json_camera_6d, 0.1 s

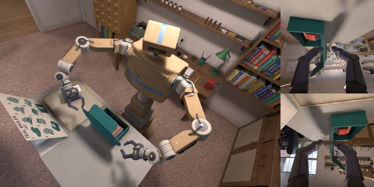R -431 98 913, 37 89 26, 76 -45 48, 21, tips 0 -19 146, 0 19 146. L -100 336 800, -76 7 64, -43 68 -59, 22, tips 0 20 146, 0 -19 147. Base. Camera 1932, 15 -59 -79
{"right": {"position": [-0.431, 0.098, 0.913], "rotation": [-0.541, -0.018, 0.841, 0.755, -0.450, 0.477], "gripper": 0.021, "thumb": [0.000, -0.019, 0.146], "index": [0.000, 0.019, 0.146]}, "left": {"position": [-0.100, 0.336, 0.800], "rotation": [0.481, 0.726, 0.491, -0.433, 0.684, -0.587], "gripper": 0.022, "thumb": [0.000, 0.020, 0.146], "index": [0.000, -0.019, 0.147]}, "base": [0.000, 0.000, 0.000]}

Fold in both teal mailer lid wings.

{"right": {"position": [-0.430, 0.098, 0.913], "rotation": [-0.542, -0.016, 0.840, 0.755, -0.449, 0.478], "gripper": 0.021, "thumb": [0.000, -0.019, 0.145], "index": [0.000, 0.019, 0.146]}, "left": {"position": [-0.100, 0.336, 0.801], "rotation": [0.483, 0.727, 0.489, -0.433, 0.683, -0.588], "gripper": 0.022, "thumb": [0.000, 0.020, 0.146], "index": [0.000, -0.019, 0.147]}, "base": [0.000, 0.000, 0.000]}
